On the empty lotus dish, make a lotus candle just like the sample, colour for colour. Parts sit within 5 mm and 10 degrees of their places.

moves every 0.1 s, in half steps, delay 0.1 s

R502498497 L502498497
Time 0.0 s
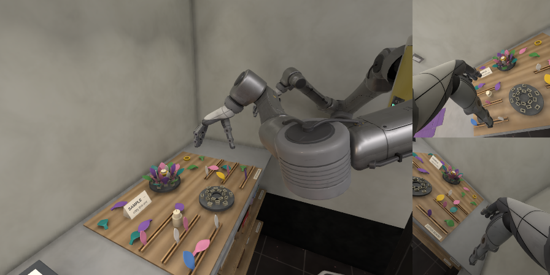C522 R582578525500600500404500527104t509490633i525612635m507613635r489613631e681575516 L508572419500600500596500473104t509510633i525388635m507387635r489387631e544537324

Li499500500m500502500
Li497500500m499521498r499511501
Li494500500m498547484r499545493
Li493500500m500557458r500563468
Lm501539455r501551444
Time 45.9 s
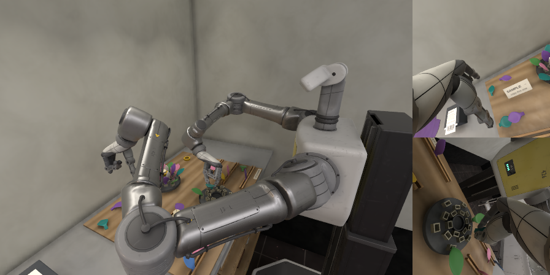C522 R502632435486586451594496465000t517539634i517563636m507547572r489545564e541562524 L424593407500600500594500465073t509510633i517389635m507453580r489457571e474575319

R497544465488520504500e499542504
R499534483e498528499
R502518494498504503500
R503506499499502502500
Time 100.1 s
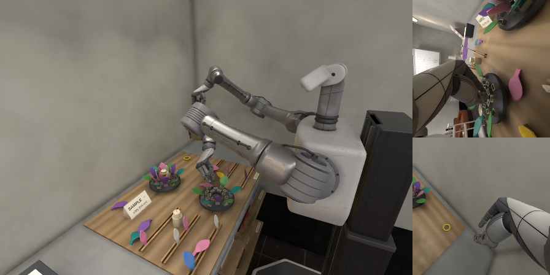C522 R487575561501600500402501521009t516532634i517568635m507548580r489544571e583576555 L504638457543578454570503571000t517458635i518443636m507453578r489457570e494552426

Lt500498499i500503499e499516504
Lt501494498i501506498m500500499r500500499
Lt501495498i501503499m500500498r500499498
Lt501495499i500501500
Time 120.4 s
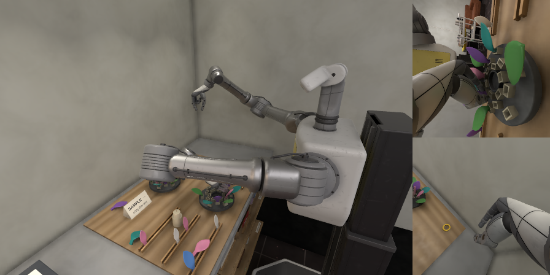C522 R487575561501600500402501521009t516532634i517568635m507548580r489544571e583576555 L518644449558574534445505584002t516463634i517439636m507452573r489455565e467569380

Lt500498499i500502499
Lt500501500i500500499
L502502497i500499500
Lt500501500
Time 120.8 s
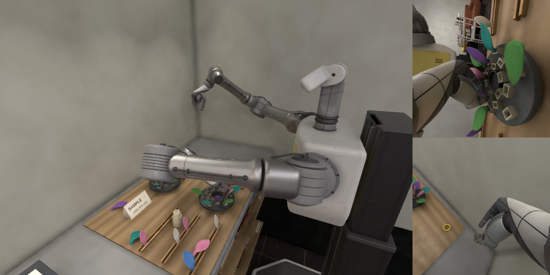C522 R487575561501600500402501521009t516532634i517568635m507548580r489544571e583576555 L518644449558574534445505584003t516464634i517438635m507452573r489455565e467569380

Lt500501500i500499500
L501500498t500502500i500498500
L499496497t500503500i500497500
L492474495
L487450491t500501500i499498500
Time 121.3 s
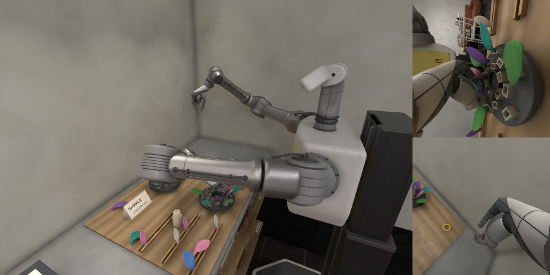C522 R487576561501600500402501521009t516532634i517568635m507548580r489544571e583576555 L518644449558574534445505584008t516467634i517435636m507452573r489455565e467568379

L506436502t500498500m500501503r500501503
L534436517m500502504r500501505
L555452533t500498500m499501504r500501505
L560476537500500500500r500500503
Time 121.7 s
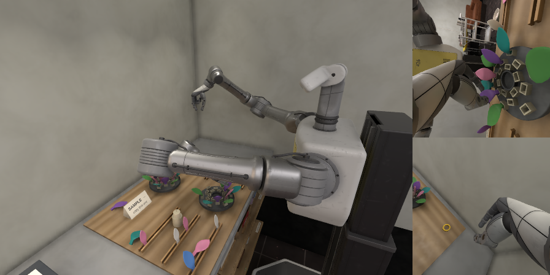C522 R487575561501600500402501521009t516532634i517568635m507548580r489544571e583576555 L521632451558574534445504583006t516466634i517434636m507454576r489457569e468562381

L546504525t500499500m500500502
L524522511m500500502r500500501
L494520491m500499502
L474508481e495500482
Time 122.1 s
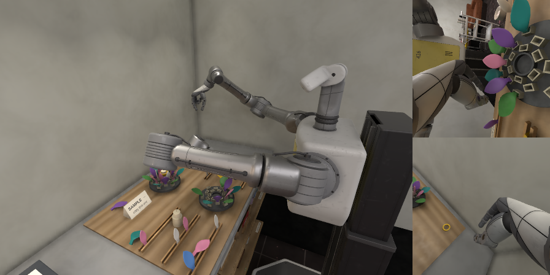C522 R487576561501600500402501521009t516532634i517568635m507548580r489544571e583576555 L528633456558574534445505584006t516465634i517433636m507454579r489457571e468564385

L476500482
hold
hold
L501498498
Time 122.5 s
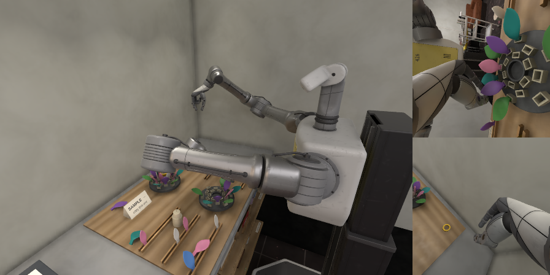C522 R487575561501600500402501521009t516532634i517568635m507548580r489544571e583576555 L525633453558574534445505583006t516465634i517433636m507453580r489457571e468563383

hold
L502496497t500501500
L509490501
L513480506
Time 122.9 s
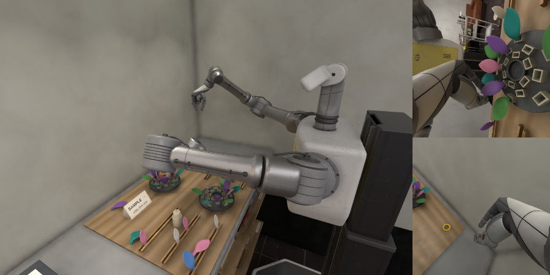C522 R487575561501600500402501521009t516532634i517568635m507548580r489544571e583576555 L525633453558574534445504583006t516466634i517433636m507453580r489457571e468563383

L496466495497498505500
L469458475492492512500
L436470451488488518500
L417490436483484522500
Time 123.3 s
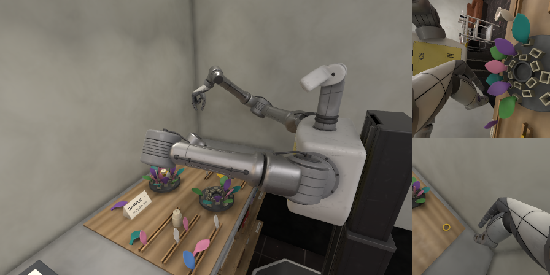C522 R487576561501600500402501521009t516532634i517568635m507548580r489544571e583576555 L521627451552578533442504581007t516466634i517433636m507453580r489457571e468555378

L406504431479482525500e503456452
L405506433476482525500e505460460
L404506435476484525500e506468466
L404506435476484525500
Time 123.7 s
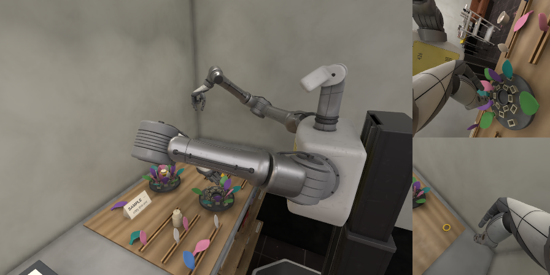C522 R487575561501600500402501521009t516532634i517568635m507548580r489544571e583576555 L501628437534590527431505573007t516466634i517433636m507453580r489457571e469546367

L405508433475482524500
L405506433473482523500
L405508433473482523500
L402508434471482522500e503490499
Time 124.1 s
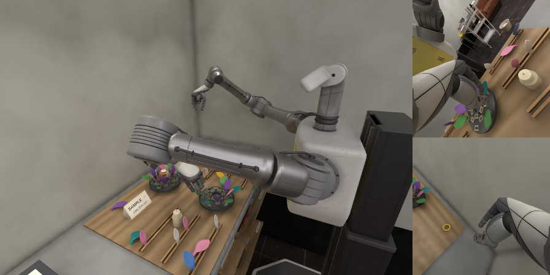C522 R487575561501600500402501521009t516532634i517568635m507548580r489544571e583576555 L481629423517598513422505562007t516466634i517433636m507453580r489457571e470543361

L401510435470482521500e502494508
L403510436470482521500
L403512436470484521500
L403512436469484518500
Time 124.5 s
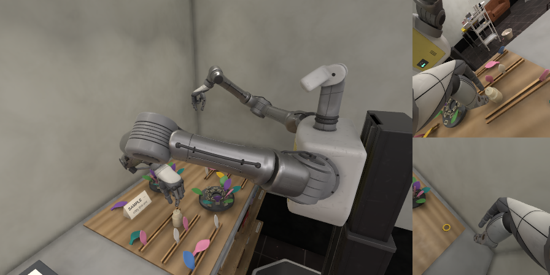C522 R487575561501600500402501521009t516532634i517568635m507548580r489544571e583576555 L460632409503600495414505550007t516466634i517433636m507453580r489457571e470543362

L403512436469482518500e489542521
L403516436469482518500
L410522441470484516500
L420526447472486513500
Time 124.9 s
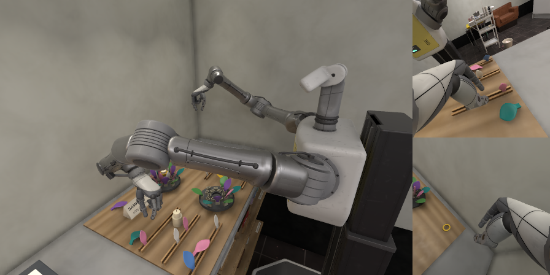C522 R487575561501600500402501521009t516532634i517568635m507548580r489544571e583576555 L439634395494596474407505538007t516466634i517433636m507453580r489457571e468551366

L446528462480492508500
L471528479488496507500
L489518491
hold
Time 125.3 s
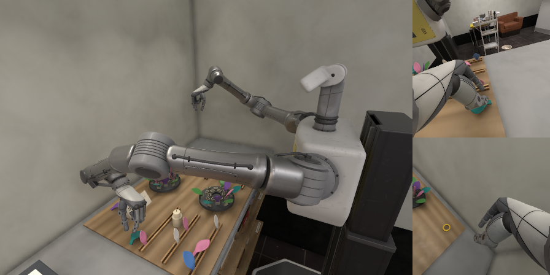C522 R487575561501600500402501521009t516532634i517568635m507548580r489544571e583576555 L429640388492592462405505531007t516466634i517433636m507453580r489457571e467559370

hold
hold
L504504498500492500500
L506512499500486500500
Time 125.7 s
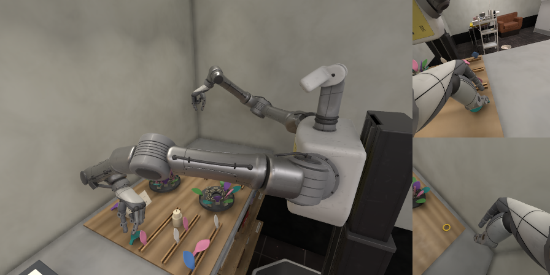C522 R487575561501600500402501521009t516532634i517568635m507548580r489544571e583576555 L429640388491592462405504531007t516466634i517433636m507453580r489457571e466559370

L506524499500488500500
L506532499
L504538498
L501536498
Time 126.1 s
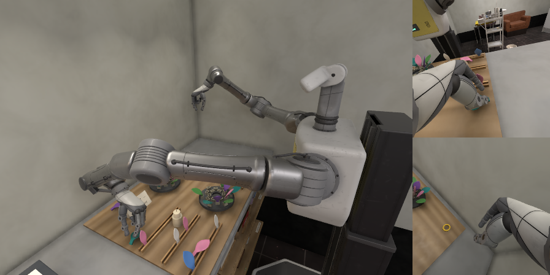C522 R487575561501600500402501521009t516532634i517568635m507548580r489544571e583576555 L429646388494592461403504525007t516466634i517433636m507453580r489457571e466565370

L501528498
L501516498
L504506498
hold
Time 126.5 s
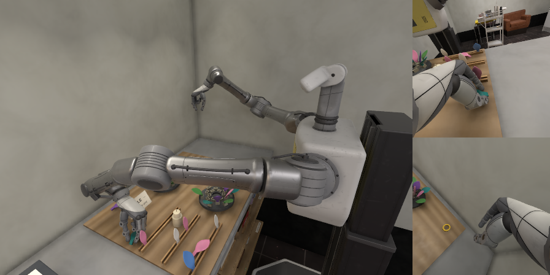C522 R487575561501600500402501521009t516532634i517568635m507548580r489544571e583576555 L429651388494592461403504525007t516466634i517433636m507453580r489457571e466568371

hold
hold
Lt500498500i500503500
Lt501495500i501506500
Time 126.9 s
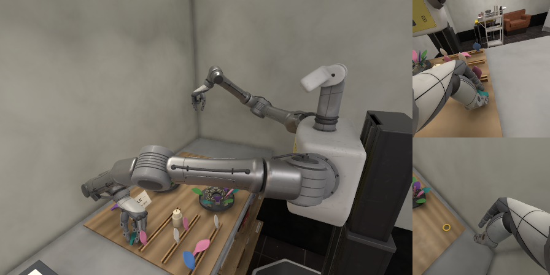C522 R487575561501600500402501521009t516532634i517568635m507548580r489544571e583576555 L429651388494592461403504525006t516466634i517434636m507453580r489457571e466568371

Lt501495500i501506500
Lt501495500i501507500
Lt500497499i500505498
Lt500494498i501507497m500500497r500500497
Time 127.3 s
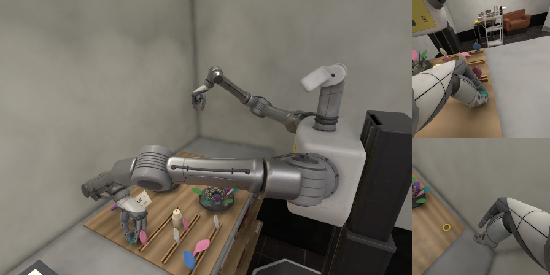C522 R487575561501600500402501521009t516532634i517568635m507548580r489544571e583576555 L429651388494592461403504525002t516463635i517438637m507453580r489457571e466568371

hold
Lt501493498i501505498m500500497r500500497
Lt500496499i500504499m500500497r500500497
L503488499m500500497r500499497
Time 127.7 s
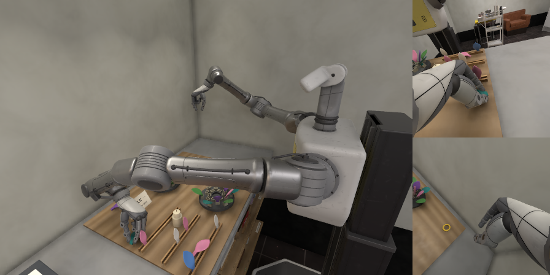C522 R487575561501600500402501521009t516532634i517568635m507548580r489544571e583576555 L429651388494592461403504525001t516463634i517438636m507452576r489457567e466568371

L506474502501498498500i501504499m500500497
L521460516507494497500
L539450532514488497500
L556440549519482496500
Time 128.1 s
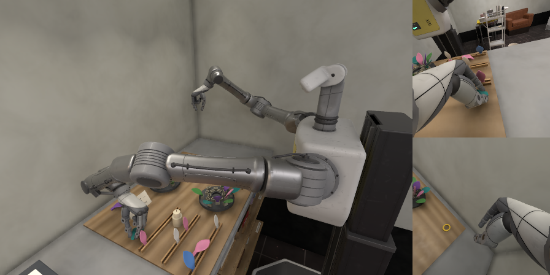C522 R487575561501600500402501521009t516532634i517568635m507548580r489544571e583576555 L433644392497594465402504521002t516463635i518438636m507452573r489456565e466562368

L568434557524476496500e506448461
L575436564527474496500e507450459
L578442568529472495500e509458458
L583454571531472496500t501495498i501505498
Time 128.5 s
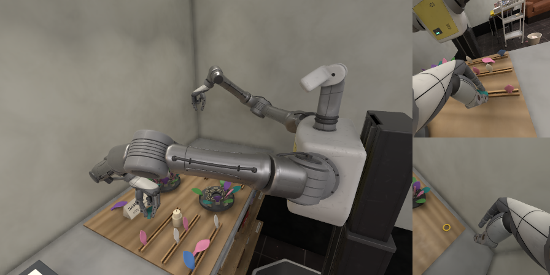C522 R487575561501600500402501521009t516532634i517568635m507548580r489544571e583576555 L448632406502598482400503505002t516463635i518438636m507452573r489456565e468550359

L584466572533470498500t501494498m500500499r500499499
L588478574533470500500i500505498
L589490575533470500500m500500499
L591498576534470503500r500500499
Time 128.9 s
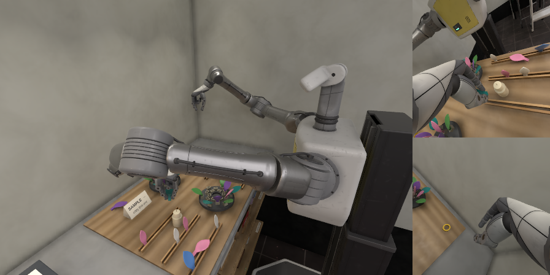C522 R487575561501600500402501521009t516532634i517568635m507548580r489544571e583576555 L465628423502600504401503485001t516463634i517438635m507452572r489455564e470546349

L589504575534470503500e502510468
L591512576534470506500e501512477
L591518576533470507500
L589526575532472509500
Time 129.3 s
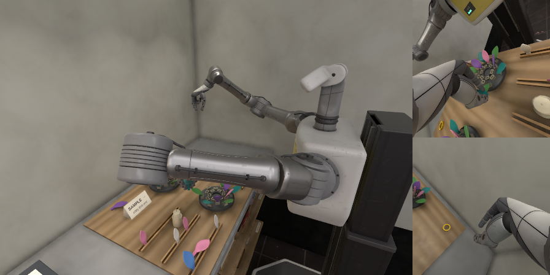C522 R487575561501600500402501521009t516532634i517568635m507548580r489544571e583576555 L483630440494597525406503466001t516463634i517438635m507452572r489455564e470547344

L587530571531472511500
L578532563527476510500
L564530552522480510500
L541526532516488505500
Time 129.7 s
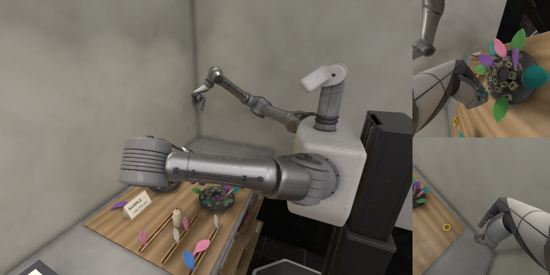C522 R487575561501600500402501521009t516532634i517568635m507548580r489544571e583576555 L497637454481590539413503451001t516463634i517438635m507452572r489455564e468551350

L523520515509494504500
L509512504504498501500
Lt501496499i501504499
Lr500500501
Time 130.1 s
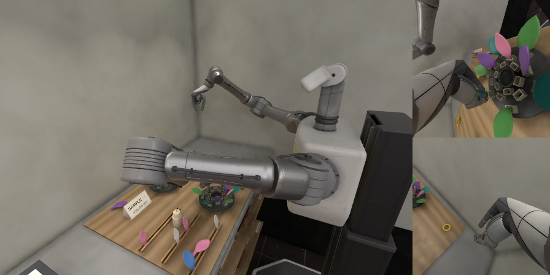C522 R487575561501600500402501521009t516532634i517568635m507548580r489544571e583576555 L500640456479589541415504448001t516463634i517438635m507452572r489455564e468553352

Lm500500501
hold
L502506497502496501500
L504512498503490499500
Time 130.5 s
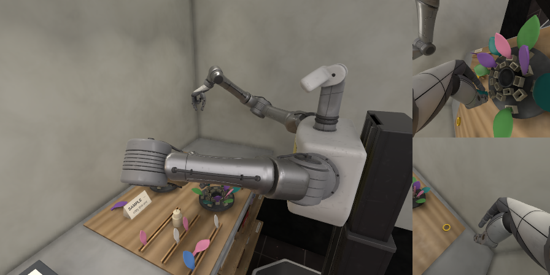C522 R487575561501600500402501521009t516532634i517568635m507548580r489544571e583576555 L500640456479588542415504447001t516463634i518438636m507452573r489455564e468553352

L504514498
L501514498
L501512498
L501510498
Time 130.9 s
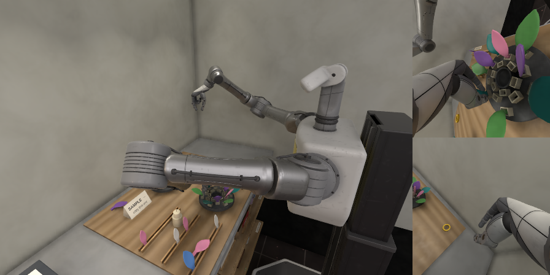C522 R487575561501600500402501521009t516532634i517568635m507548580r489544571e583576555 L500643456478588542417505445001t516463634i518438636m507452573r489455564e467556352

hold
hold
hold
Lt501497499i500503499r500500501
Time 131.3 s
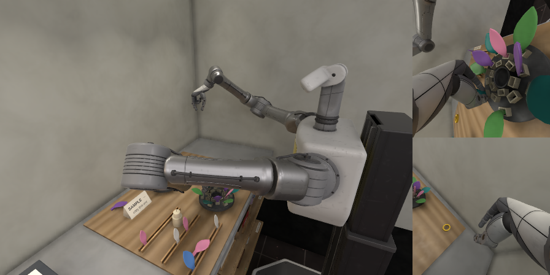C522 R487575561501600500402501521009t516532634i517568635m507548580r489544571e583576555 L500644456478588542417505445001t516463634i518438636m507452573r489455564e467556353

L501502498501500503500t500499500i500501500r500500501
Lt500501500i500499500r500500499
L501500498498500499500r500500499
Lt500501500i500499500
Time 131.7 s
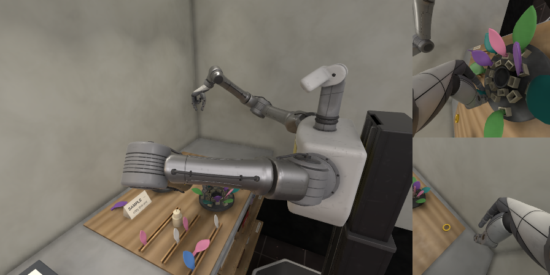C522 R487575561501600500402501521009t516532634i517568635m507548580r489544571e583576555 L500644456477588542417505445003t516464634i517437636m507452573r489455564e467556353

Lt500501500i500499500
Lt500502500i500498500
L502498497i500497500
L503480495
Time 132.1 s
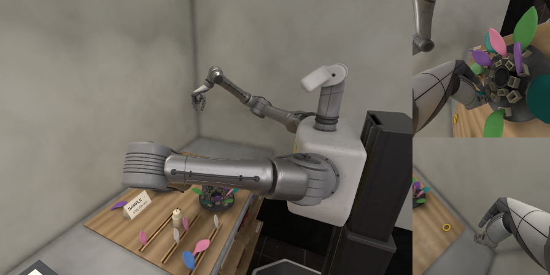C522 R487575561501600500402501521009t516532634i517568635m507548580r489544571e583576555 L500644456478588541417505445006t516466634i517435636m507452573r489455564e467556353

L502458497
L487448520t500499500m500500502r500501503
L471454548m500501504r500501505
L459474566i499500500m500502504r500501505
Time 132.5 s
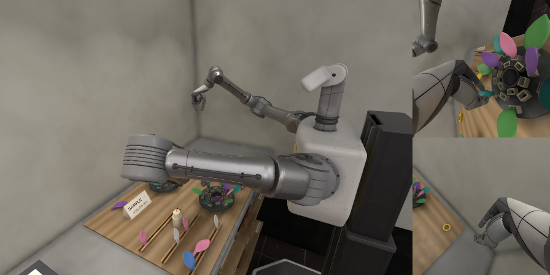C522 R487575561501600501402501521009t516532634i517568635m507548580r489544571e583576555 L497635460478588541417505445006t516465634i517434636m507453575r489456567e468550355

L459498566m500501504r500501504
L473520542
L492526512
L512514482m500499501
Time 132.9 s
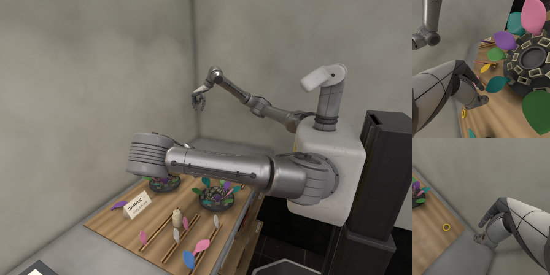C522 R487576561501600500402501521009t516532634i517568635m507548580r489544571e583576555 L491638470478589541417505445005t516465634i517434636m507454579r489457571e467555362

L521496468
L516490475
hold
hold
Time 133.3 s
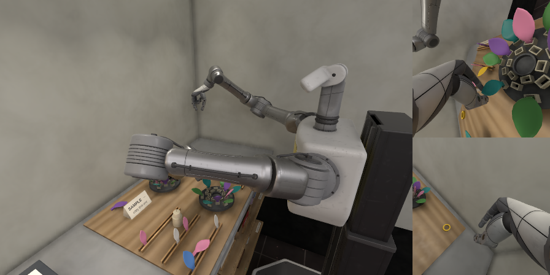C522 R487575561501600500402501521009t516532634i517568635m507548580r489544571e583576555 L494637466478588541417505445006t516465634i517434636m507453580r489457571e467553359

hold
hold
hold
L496488507t500501500i500498500
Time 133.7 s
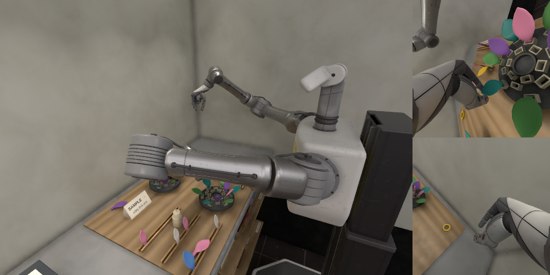C522 R487575561501600500402501521009t516532634i517568635m507548580r489544571e583576555 L494637466478588541417505445006t516465634i517434636m507453580r489457571e467553359

L491478511500502500500t499505500i499495500
L490466489498510499500t499508500i500492500
L494458458494522498500t499510500i500490500
L496470426491536496500t498510500i500490500
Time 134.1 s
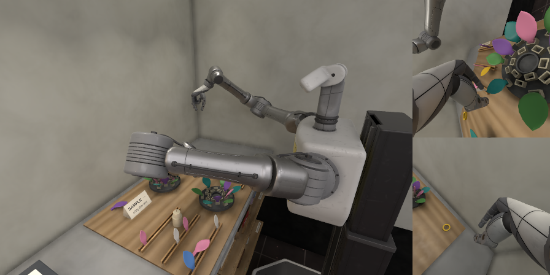C522 R487576561501600500402501521009t516532634i517568635m507548580r489544571e583576555 L492632464481589541413504451017t515473634i517426636m507453580r489457571e468551356

L496490407486548496500
L495502399483552496500
L494504400482552498500
L496504400482554498500i500499500
